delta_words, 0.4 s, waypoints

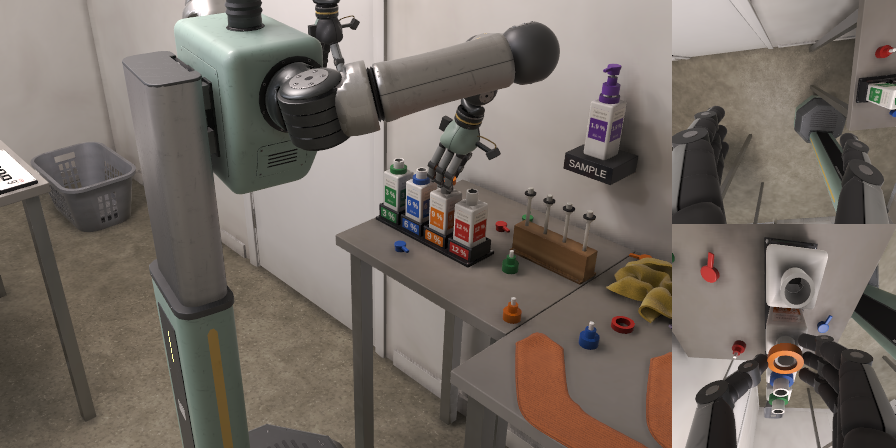R 234 698 1472, -20 96 19, -65 1 -76, 37, tips 0 -26 145, 23 25 146, 0 28 147, -23 24 147. L -36 563 1848, 0 100 0, 48 0 -88, 126, tips 0 76 145, 23 -74 147, 0 -74 147, -23 -74 147. Base. Camera 1720, -2 48 88, 100 3 0

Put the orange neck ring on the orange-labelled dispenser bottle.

R down 22 near 1 close 3t500501500i500500500m500499500r500500500 L right 0 tipaway 0
